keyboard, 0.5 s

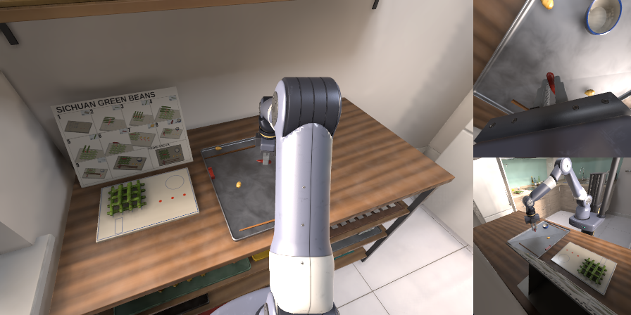R 111 601 606, 1 100 0, -16 0 -99, 13. Base. Camera 674, 0 70 72, 100 0 0

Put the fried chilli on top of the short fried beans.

> a61 r30 s17 e21 x4
